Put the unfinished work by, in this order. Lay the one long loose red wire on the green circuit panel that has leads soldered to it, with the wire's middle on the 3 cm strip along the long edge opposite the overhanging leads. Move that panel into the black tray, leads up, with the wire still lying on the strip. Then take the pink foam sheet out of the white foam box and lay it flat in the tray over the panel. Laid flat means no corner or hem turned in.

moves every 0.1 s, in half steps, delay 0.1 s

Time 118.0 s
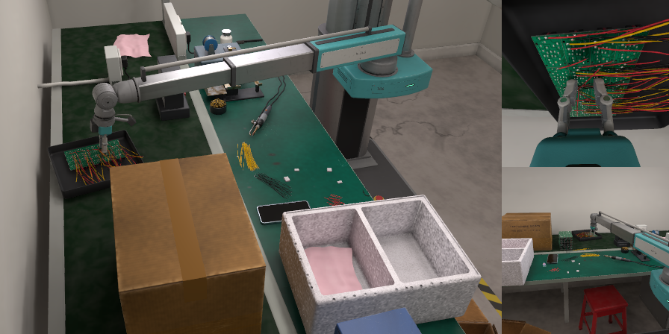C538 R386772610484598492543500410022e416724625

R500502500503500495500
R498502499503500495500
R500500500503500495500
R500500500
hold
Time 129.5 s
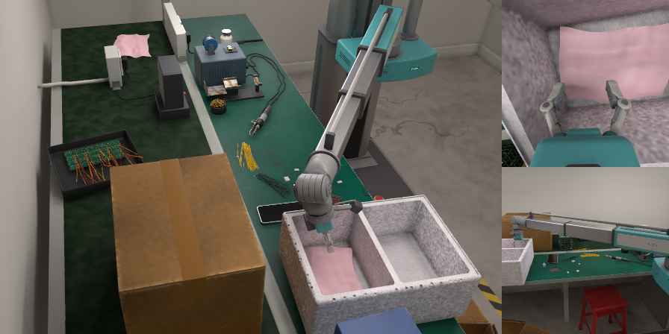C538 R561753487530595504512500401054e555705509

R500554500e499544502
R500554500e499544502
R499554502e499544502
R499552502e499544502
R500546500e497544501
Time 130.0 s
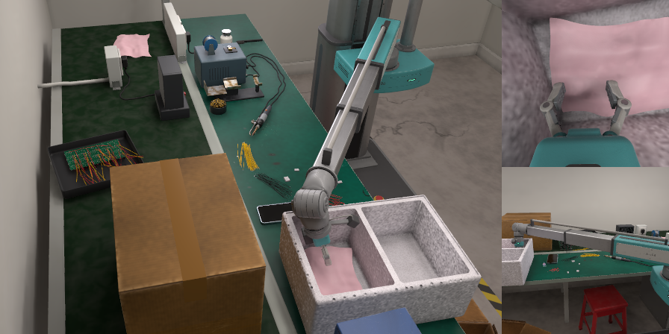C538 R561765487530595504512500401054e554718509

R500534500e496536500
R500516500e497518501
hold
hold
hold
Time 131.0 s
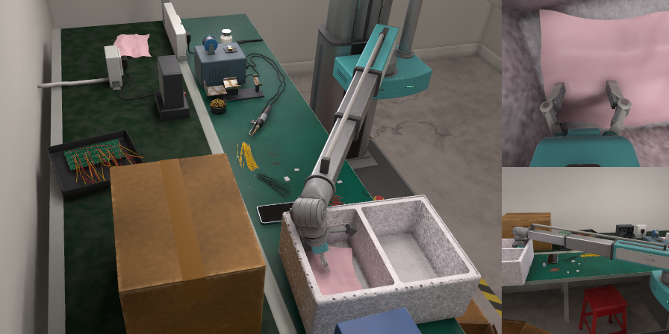C538 R561771487531595503512500401054e554725509

R500502500500500504500
R502502501500500504500
R502502501500500504500
R501502498500500504500
R501502498500500504500
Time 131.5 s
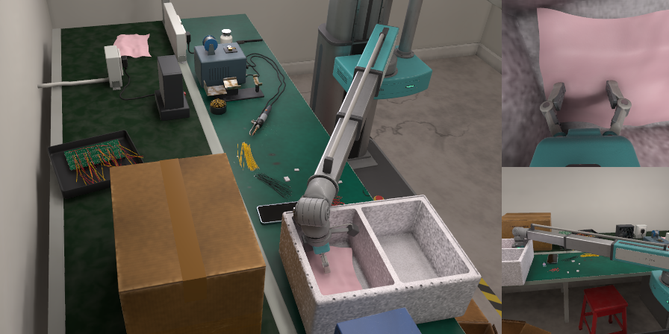C538 R561772487527596503512500401054e556725510

R502502501499500506500
R502502501499500506500
R500502500499500506500
R500502500499500506500
R502502501499500506500
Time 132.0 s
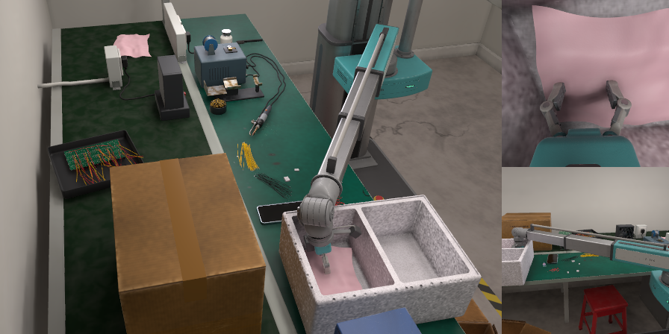C538 R561773487521598502512500401054e559725510

R502502501500500507500
R500502500499500509500
R500502500499500509500
R500504500498500511500
R500504500498500511500
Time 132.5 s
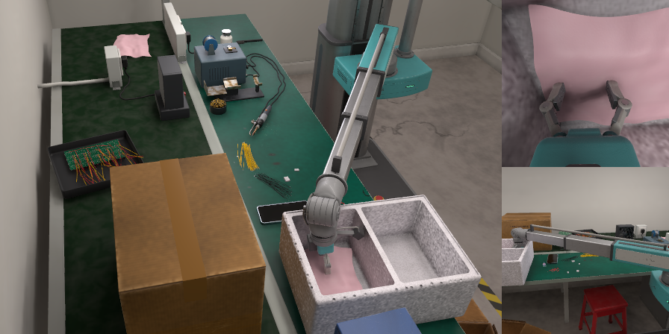C538 R561773487514599501512500401055e562725511

R500500500501500498497
hold
R500500500500500500496
hold
hold
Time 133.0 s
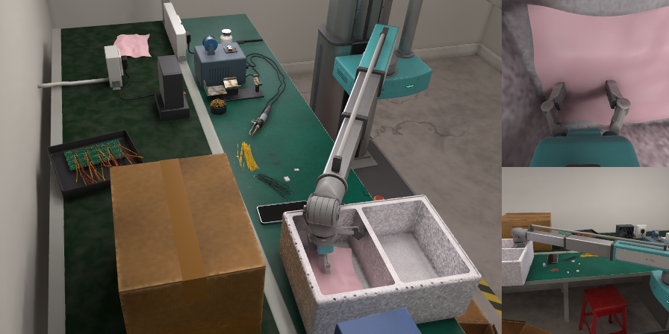C538 R561773487514599501512499401053e562725511

hold
R500500500502500497490
R500500500502500492490
R500498500502500489490
R498500499503500488490
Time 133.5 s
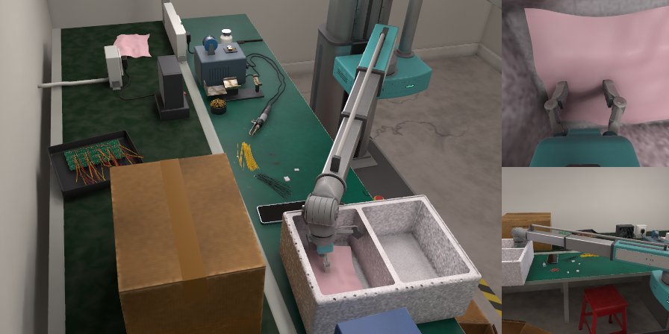C538 R561772487517598501512499401046e561725511

R498498499503500488490
R498500499502500489490
R499500502501500494490
R500500500503500495490
R500500500503500495490
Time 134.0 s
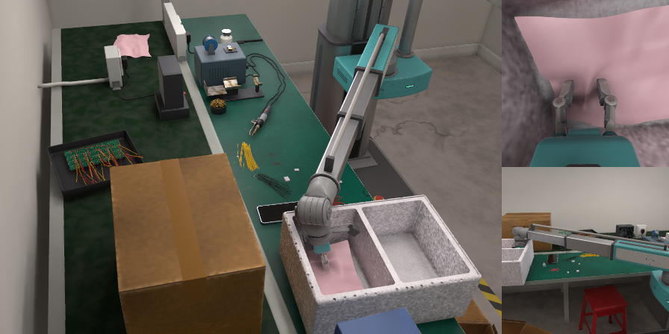C538 R561772487525597502512499401029e557725510

R500500500502500497490
R499500502502500497490
R499500502502500497490
R500500500501500498492
R500500500501500498494
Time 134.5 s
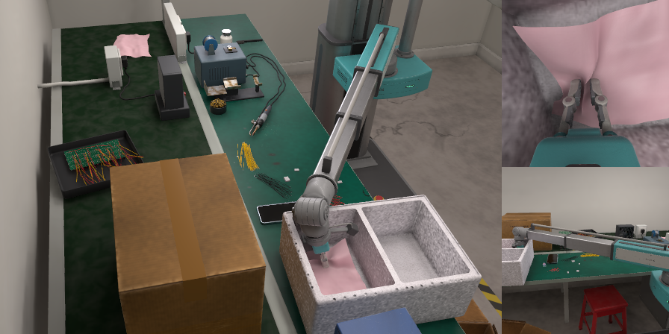C538 R561771487529596503512499401009e555725510

R500500500
hold
hold
hold
hold
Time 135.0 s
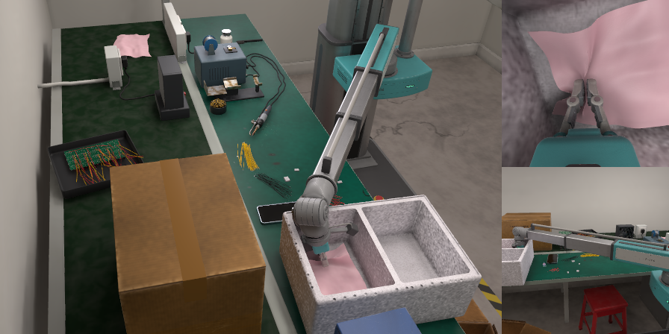C538 R561771487529596503512499401003e555725510

R500498500
R500492500
R500484500e501484498
R499476502e500476500
R499468502e500468500
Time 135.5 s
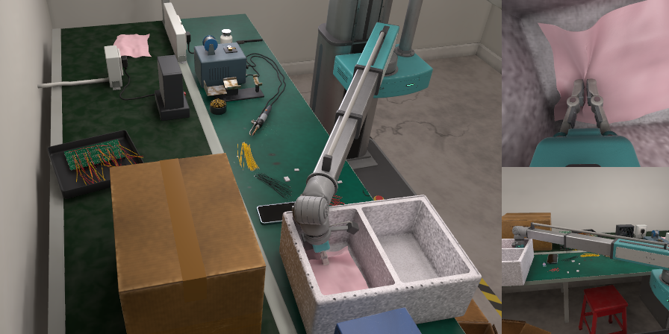C538 R561769487529596503512499401003e555723510

R500460500e500462500
R500452500e499458497
R500446500e497456498
R500442500e497456498
R500442500e497456498
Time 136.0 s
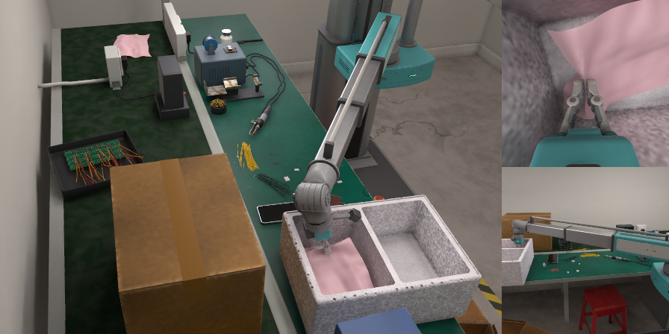C538 R561758487530595503512499401003e555713510

R500444500e500456500
R500444500e500456500
R500444500e500456500
R500444500e500456500
R499444502e500456500
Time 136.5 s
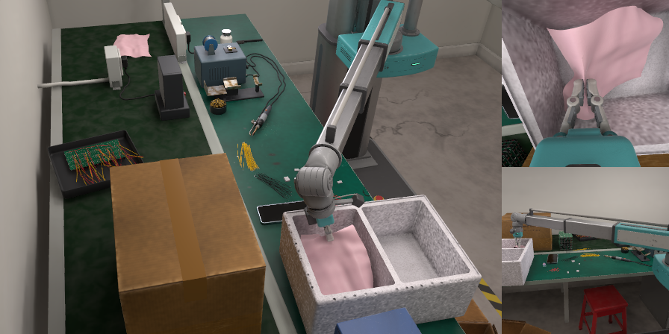C538 R561745487530595503512500401003e555700510

R499444502e500456500
R500444500e501456498
R500444500e501456498
R500444500e501456498
R500444500e501456498
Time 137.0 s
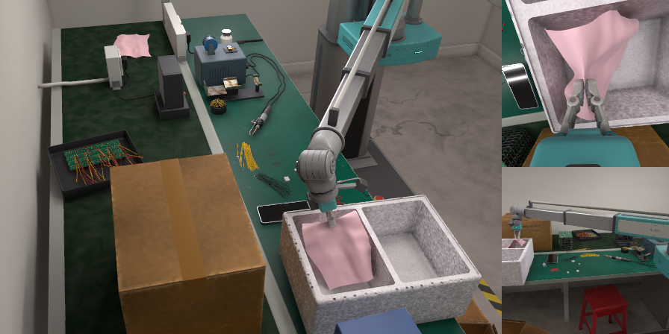C538 R561733487530595503512500401003e555688510

R500444500e501456498
R500444500e501456498
R500442500e500456500
R500444500e500456500
R499444502e500456500
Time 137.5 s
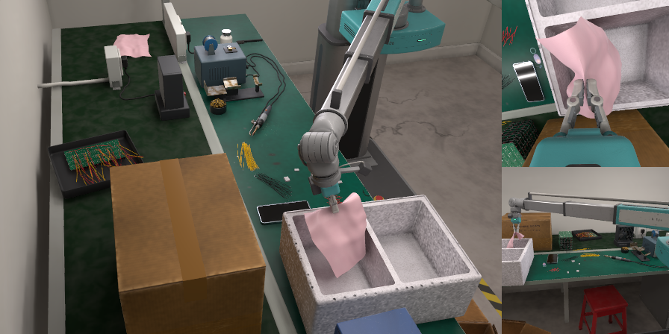C538 R561720487531595503512500401003e555675510

R500444500e500456500
R500444500e501456498
R500444500e501456498
R500446500e500456500
R500444500e500456500
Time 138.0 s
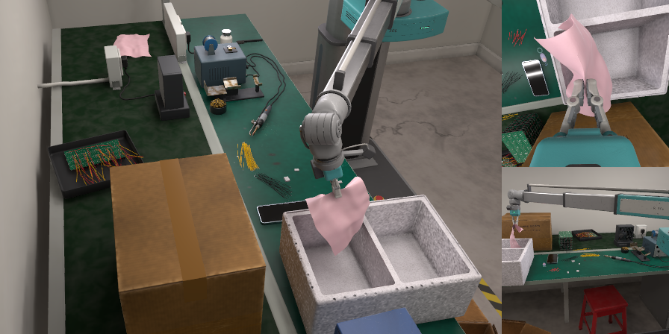C538 R561708487530595503512500401003e555663510

R500446500e503456499
R499452502e504456500
R499462502e506460501
R500474500e504474500
R500486500e503486499
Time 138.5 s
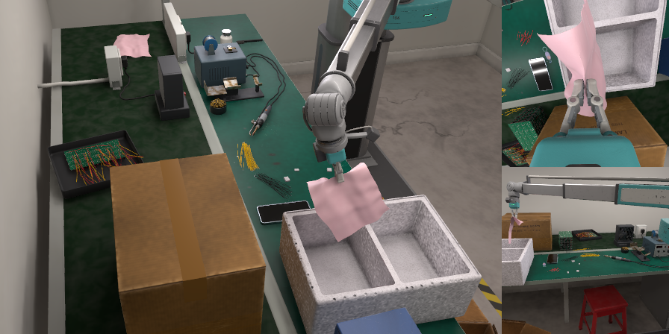C538 R561696487529596503512500401003e555651510

hold
hold
R500500500
hold
hold
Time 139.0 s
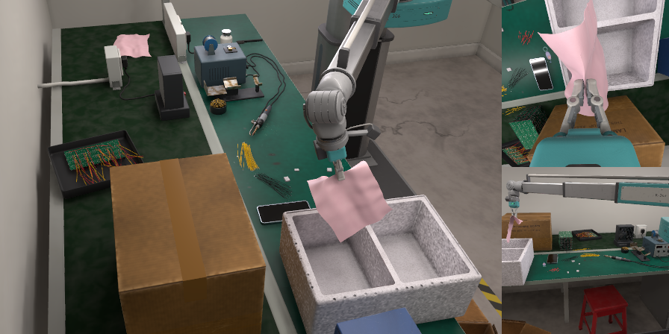C538 R561696487529596503512499401003e555649510

hold
R496498514499502502500
R490498529497504501500
R481498547496508500500
R476500560494512499500
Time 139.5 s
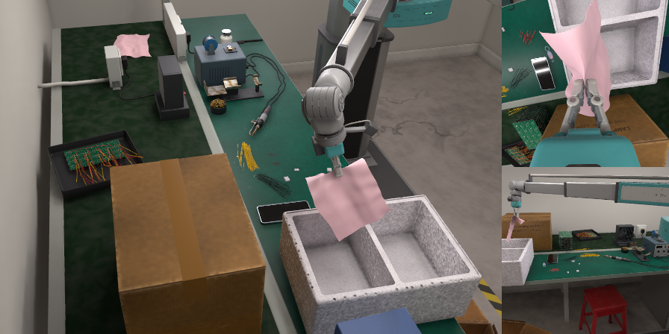C538 R559695491529596501510498400003e555648513

R471500576493514500500
R468500588491516499500
R465498593490516501500
R465498593490516501500
R464498592492518502500
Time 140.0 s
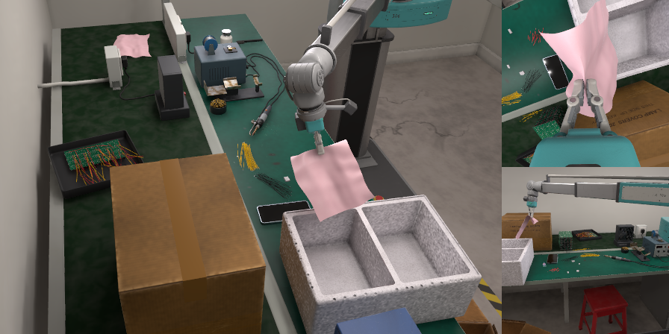C538 R551695514528595489496490401003e548649539

R461498593492518502500
R461498593490516501500
R460498590490516501500
R459498589492518502500
R454496589492518502500
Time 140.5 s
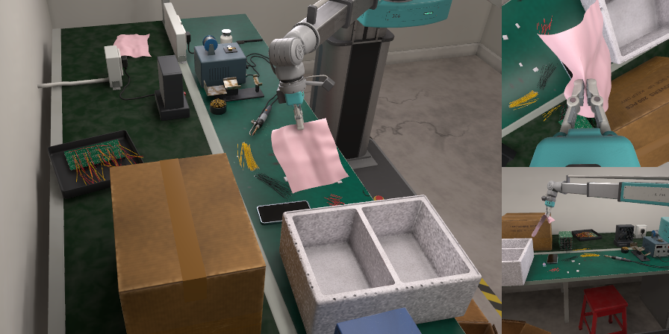C538 R540695539524594476480481404003e542649569

R451496587492516502500
R445496584492516502500
R441496579492516502500
R436496576491518504500
R432496571491518504500
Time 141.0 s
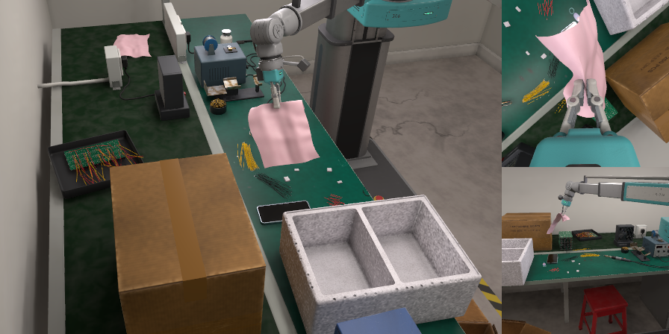C538 R525694562518592465465473410003e533649597

R426494565492518505500
R419496559492518505500
R413496553491518504500
R411494545491516504500
R408494538491516507500
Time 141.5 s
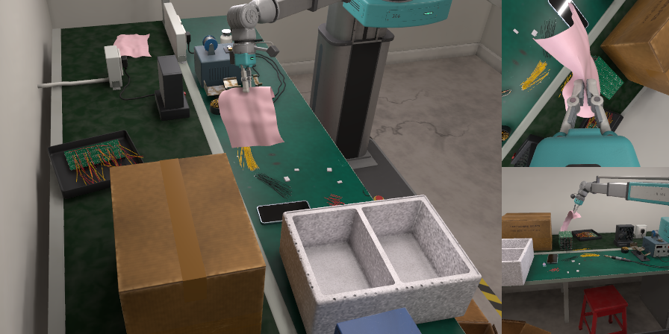C538 R504692579508589455452464420003e520649617

R404494532491518507500
R404494529492518505500
R401492525492518505500
R401492522491518507500
R401492518493518508500
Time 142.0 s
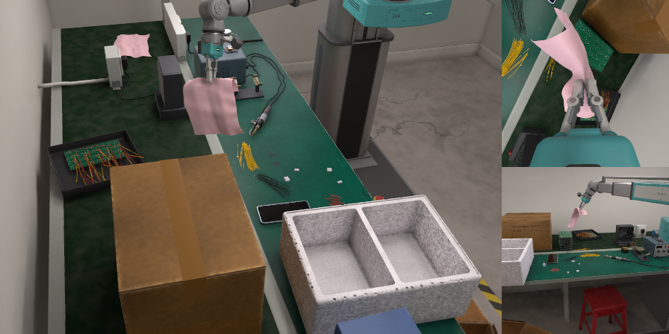C538 R477690588496585448441456432003e501649627

R408492513493516508500
R442494507495510504500
R480498502
hold
hold
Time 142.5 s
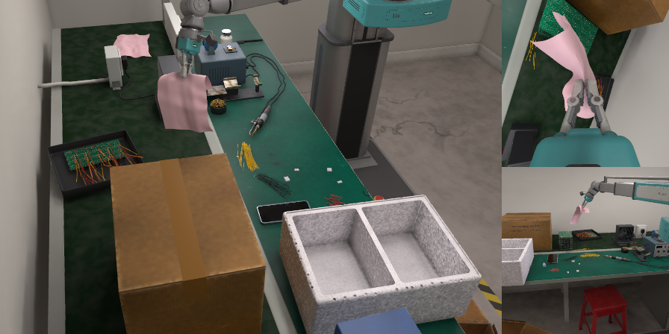C538 R461689590488583445437451440003e488649631

hold
hold
hold
hold
hold
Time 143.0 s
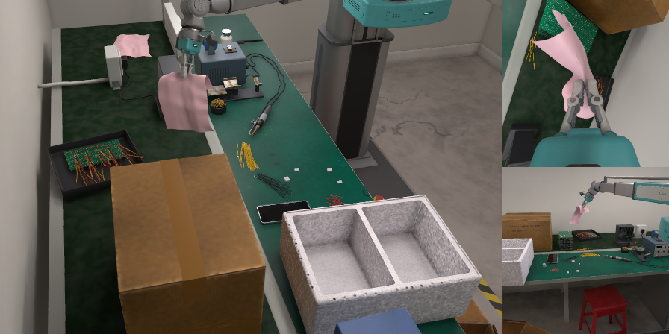C538 R461689590488583445437451440003e488649631

R480498502499506502500
R459496506498510503500
R449496507496510502500
R447496508496510502500
R429494506495512504500
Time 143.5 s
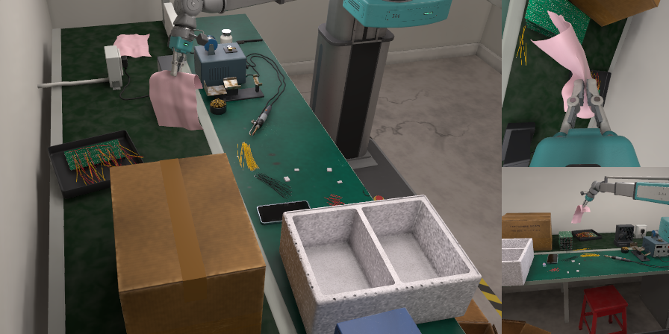C538 R453689591483581445434449445003e484649632

R409492509494516506500
R397490509493518508500
R398490507493518508500
R399490505493518508500
R398490507495518509500
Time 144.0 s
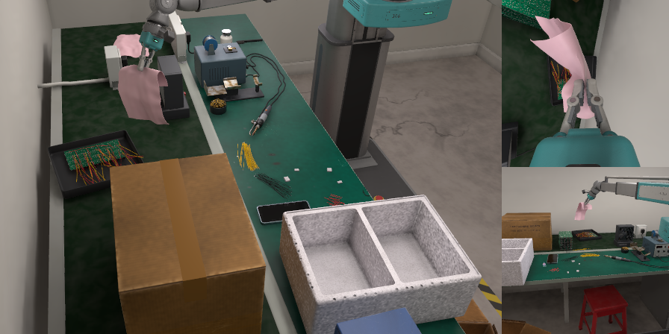C538 R427686594470577444430442458003e466649633

R398488507495518509500
R399488505495518509500
R399488505495518509500
R399488505495518509500
R400486503495518509500
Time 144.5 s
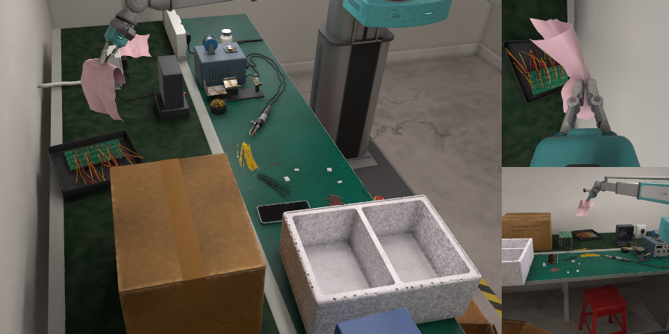C538 R399684595455571446429435473003e446649633

R402488505495518509500
R411488505497516510500
R428490504498512508500
R448492502497510505500
R464494502498506503500
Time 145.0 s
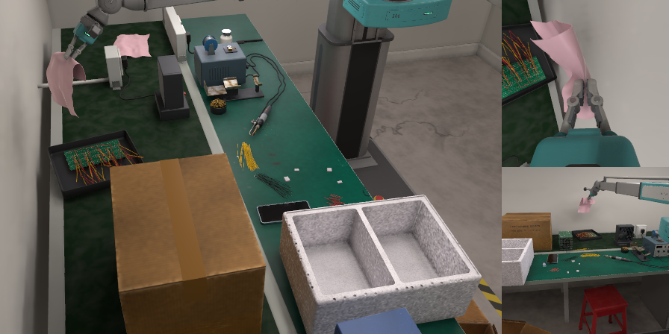C538 R376681597443566451431429486003e428649632

R481496500
hold
R503498499500502500500
hold
R500500500
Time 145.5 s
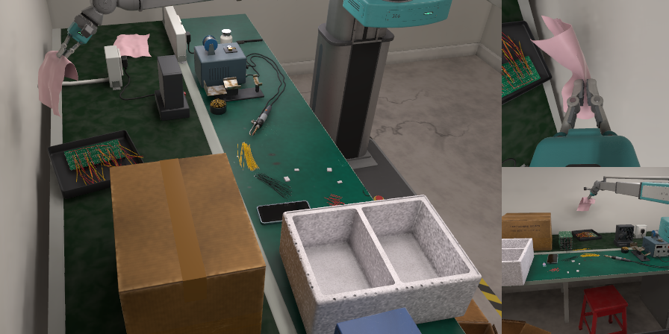C538 R373680597441565452432428488003e424649631

hold
hold
hold
hold
R500504500
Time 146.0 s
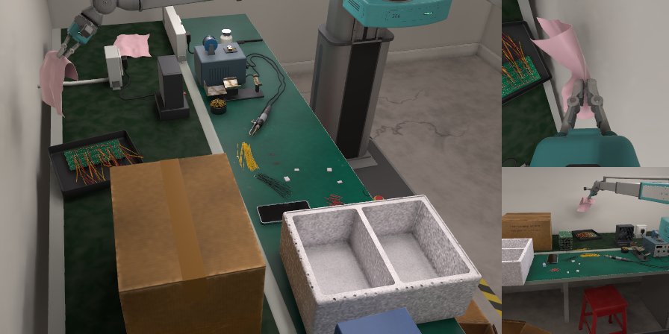C538 R372680597441565452431428488003e424649631

R500512500e500514500
R500524500e500524500
R500534500e500534500
R500542500e500540500
R500550500e498544499
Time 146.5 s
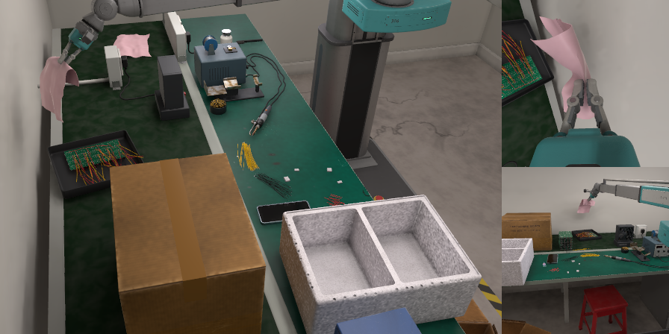C538 R372686597441565452431428488003e424654631

R500556500e495544497
R501554498e497544498
R501552498e498544499
R500550500e500544500
R500554500e498544499
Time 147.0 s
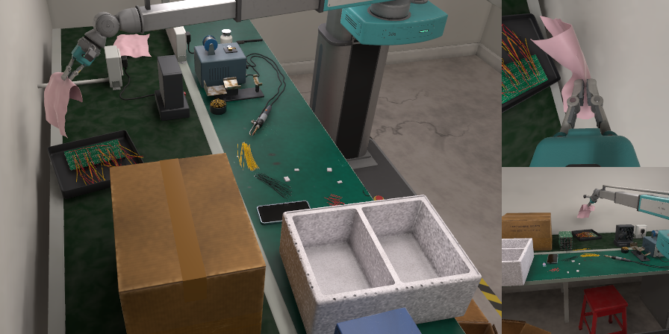C538 R373700597442566453430429487003e424666631

R500552500e498544499
R500552500e500544500
R500550500e500544500
R500550500e500544500
R500550500e500544500
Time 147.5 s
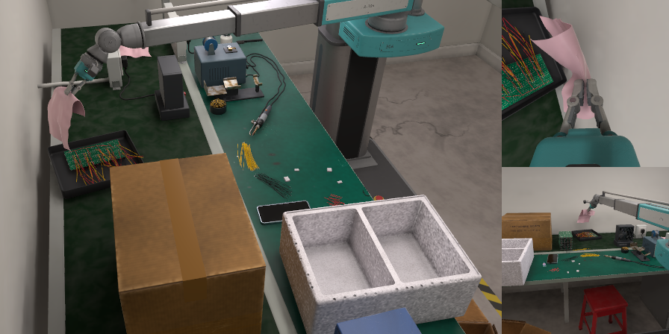C538 R372712597442566453430429487003e424679631

R500550500e500544500
R500552500e500544500
R502552501e498544499
R500552500e500544500
R500550500e500544500
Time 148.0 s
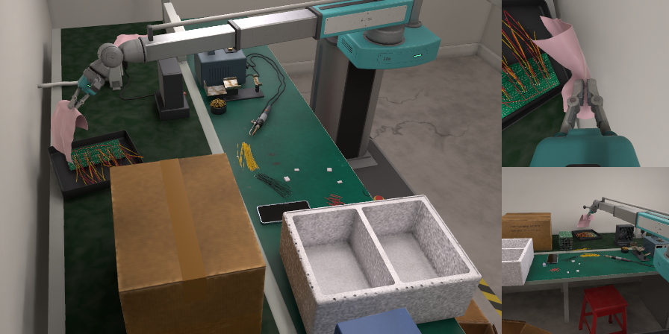C538 R373725597442566453430429487003e424691631

R500552500e498544499
R500550500e500544500
R500548500e500544500
R500542500e502544501
R500534500e503538502
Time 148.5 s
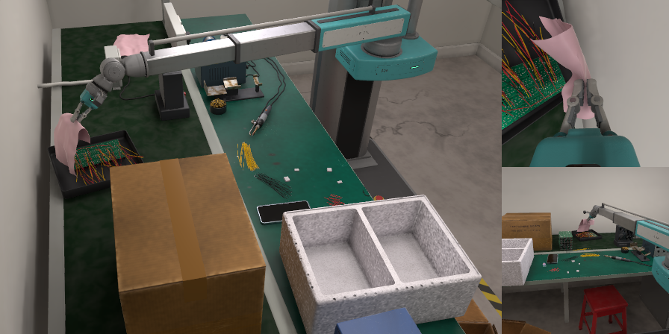C538 R372737597441566453431429487003e424704631

R500520500e502524501
R500508500e500508500
R502500501
hold
hold
